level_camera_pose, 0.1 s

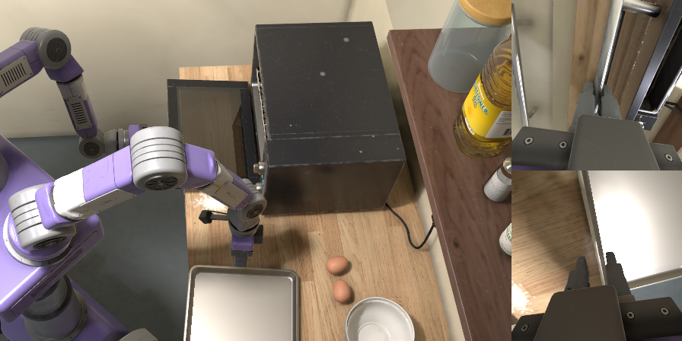R 54 1470 652, 0 99 -14, -3 -14 -99, 26. L -132 1545 1029, 99 5 11, 5 -100 1, 12. Camera 1545, 5 85 52, 100 -6 0
R513867413500599486497486401026 L467886507599505511505400501012

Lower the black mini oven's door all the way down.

R514867413 L467889508599505512505400500000
